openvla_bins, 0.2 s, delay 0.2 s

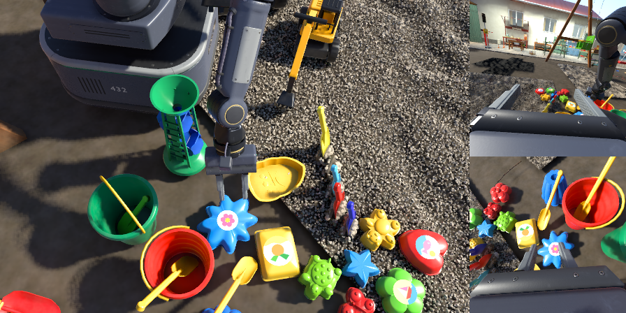R -3 87 899, 6 84 54, -100 5 2, 42. L 126 -525 918, 51 79 -32, -85 42 -32, 110. Camera 1060, 2 -47 -88

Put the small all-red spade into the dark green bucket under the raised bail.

157 125 134 126 115 101 98 128 128 128 128 128 128 255
